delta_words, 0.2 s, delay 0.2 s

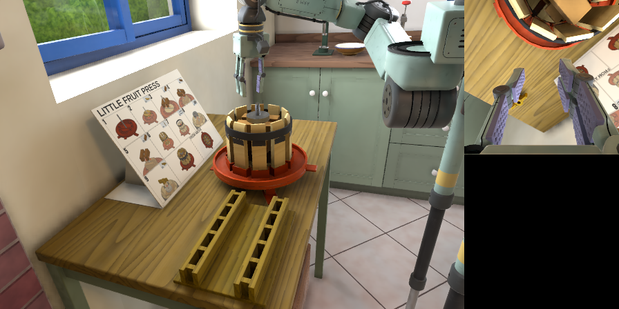R 34 263 923, -6 100 5, -93 -3 -38, 45. Base. Camera 1259, -3 46 89, 100 7 0

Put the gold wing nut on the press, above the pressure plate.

R left 5 down 46 away 94 tipnear 2 cw 17 B500500500
